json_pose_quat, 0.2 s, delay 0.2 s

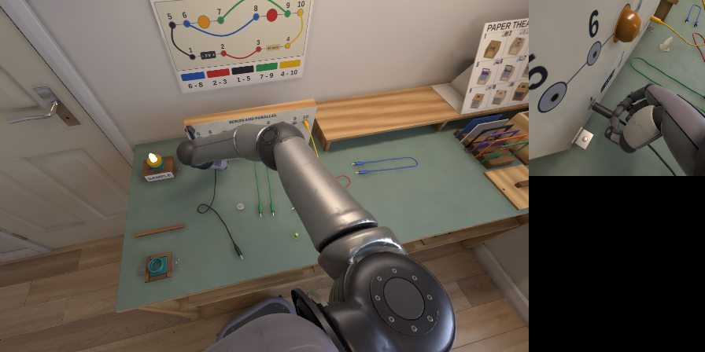R 627 -110 45, 53 16 -83, -27 -90 -34, 0, tips 14 33 90, 15 48 91, 6 37 53, -9 36 47. Base. Head -28 56. Camera 110 -34 687, 49 -27 -83, -47 -88 0
{"arm": {"position": [0.627, -0.110, 0.045], "rotation": [0.132, -0.941, 0.178, -0.256], "gripper": 0.000, "thumb": [0.014, 0.033, 0.090], "index": [0.015, 0.048, 0.091], "middle": [0.006, 0.037, 0.053], "ring": [-0.009, 0.036, 0.047]}, "base": [0.000, 0.000, 0.000], "head": [-0.494, 0.976]}

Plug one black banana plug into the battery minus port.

{"arm": {"position": [0.632, -0.112, 0.046], "rotation": [0.133, -0.940, 0.177, -0.259], "thumb": [0.015, 0.039, 0.087], "index": [0.017, 0.042, 0.088]}}
